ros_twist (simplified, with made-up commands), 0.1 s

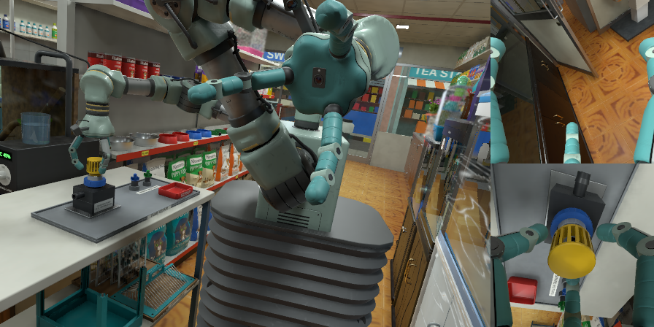R 597 -11 145, 0 0 -100, 87 -49 0, 59, tips 0 -38 146, 33 19 146, -32 19 146. L 67 552 418, 37 87 -34, 92 -39 0, 142, tips 0 82 147, 71 -41 147, -71 -41 147. Base. Camera 49 831 433, 13 -96 -23, -98 -17 14

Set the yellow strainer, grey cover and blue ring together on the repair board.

right_twist: {linear: {x: 0.000, y: 0.000, z: 0.000}, angular: {x: 0.00, y: 0.00, z: 0.00}}
right_gripper: {position: 0.062}
right_thumb: {thumb_x: 0.000, thumb_y: 0.000, thumb_z: 0.000}
right_index: {index_x: 0.000, index_y: 0.000, index_z: 0.000}
right_middle: {middle_x: 0.000, middle_y: 0.000, middle_z: 0.000}
left_twist: {linear: {x: 0.000, y: 0.000, z: 0.000}, angular: {x: 0.00, y: 0.00, z: 0.00}}
left_gripper: {position: 0.142}
left_thumb: {thumb_x: 0.000, thumb_y: 0.000, thumb_z: 0.000}
left_index: {index_x: 0.000, index_y: 0.000, index_z: 0.000}
left_middle: {middle_x: 0.000, middle_y: 0.000, middle_z: 0.000}
cmd_vel: {linear: {x: 0.000, y: 0.000}, angular: {z: 0.00}}
